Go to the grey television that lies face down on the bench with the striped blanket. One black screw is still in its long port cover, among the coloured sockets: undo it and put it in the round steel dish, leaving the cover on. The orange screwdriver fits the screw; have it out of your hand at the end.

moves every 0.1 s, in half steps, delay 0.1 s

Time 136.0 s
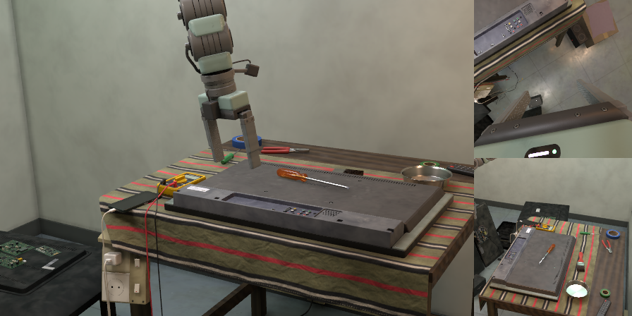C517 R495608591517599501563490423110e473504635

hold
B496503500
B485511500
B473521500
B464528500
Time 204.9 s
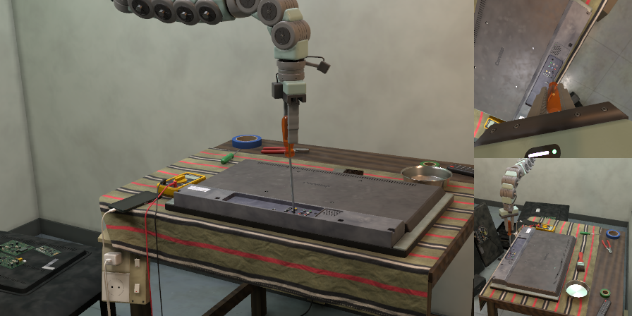C517 R528614652499600500537501407025e484530682

R504508496500374498500e500504498
R504508498500374498500e500502496
R504508500500374498500e496498496
R504508500500374498500e498500496
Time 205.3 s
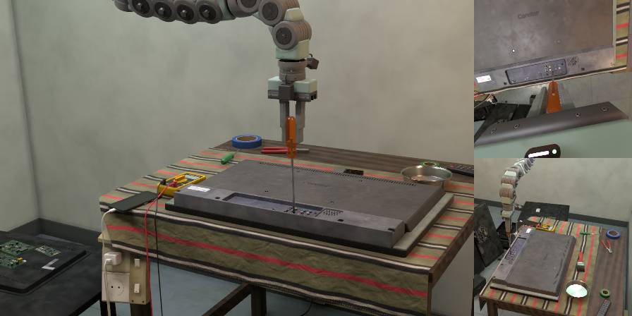C517 R529614651499600500596501471025e485530681

R506508500500374498500e499496492
R506508502500374498500e497492490
R506508502500372498500e496480478
R504508504500382500500e497480484
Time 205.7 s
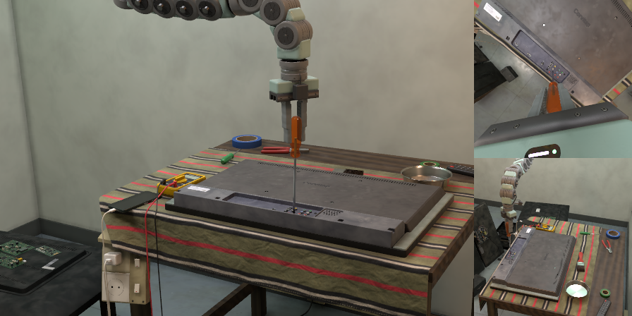C517 R531614651500600500582500557025e484527678

R502508504500424500500e499488490
R498508504500468498500e494500498
R498508502e496502498
hold
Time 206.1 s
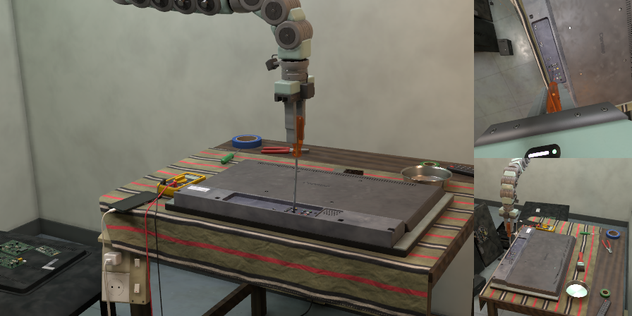C517 R531614652500600500560500580025e484525677

hold
R498506502
R500502502498506500500
R498502500500544500500
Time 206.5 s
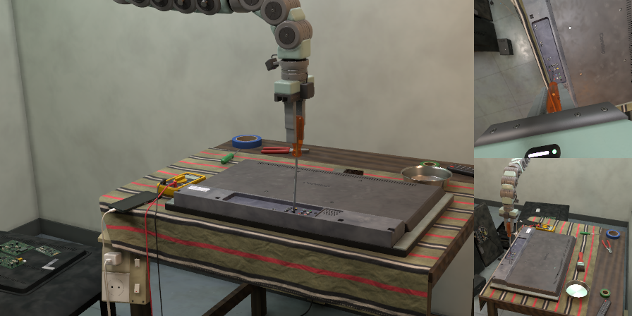C517 R531614652500600500564500577025e484525677

R498502498500586500500
R494504498500610500500e515548537
R494504500500616500500e510534529
R494504500500616500500e505520516
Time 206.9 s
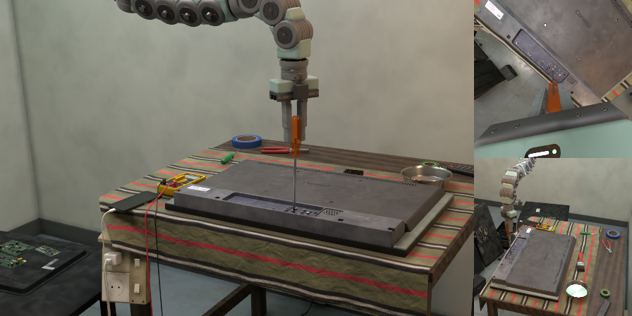C517 R530614651500600500598500519025e486533684

R496504502500614500500e501512512
R496502502500616500500e500506506
R496504504500616500500e496502504
R496504506500616500500e496502506
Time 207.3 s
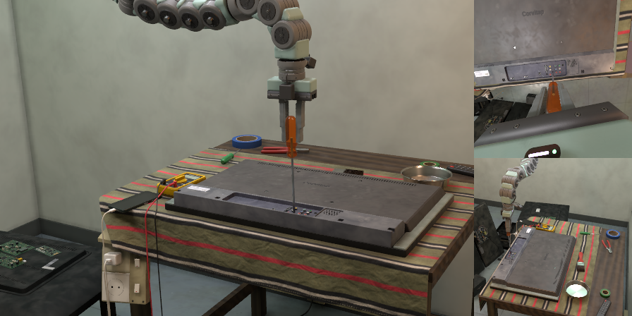C517 R529614652499600500573501432025e487534685

R496502506500616498500e496504506
R498504506500618498500e496504506
R502504506500616500500e500504506
R502502506500616498500e499506508
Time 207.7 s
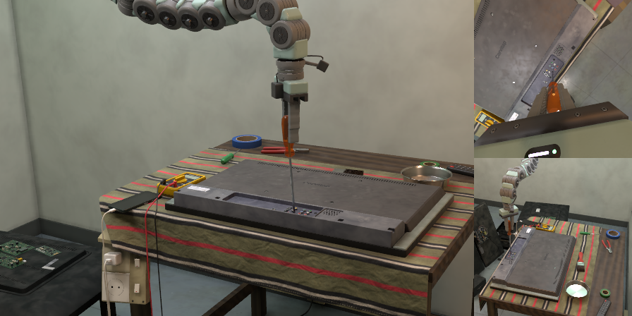C517 R528614653499600500507500400025e486534686

R502502506498616498500e497502508
R504504506498616498500e500502506
R506504504500616500500e502504504
R506504502500616498500e504510506
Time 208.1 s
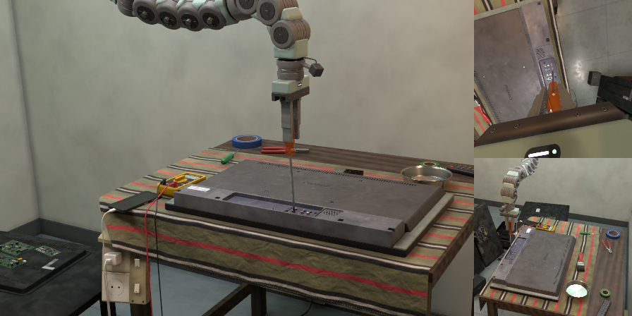C517 R529614654499600501423500436025e486534687

R506502502498616498500e501506508
R506504502498616500500e504504504
R508504501498616500500e504502502
R506502498498616500500e502502504
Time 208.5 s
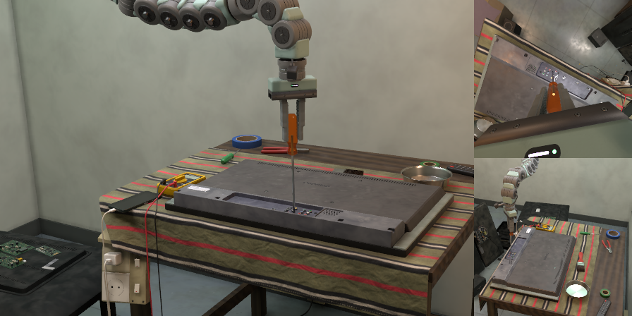C517 R530614654500600501400500505025e487534687

R506502496498616498500e500502502
R504504496498618500500e500500498
R504504494498616500500e502502498
R502502494498616500500e504504500
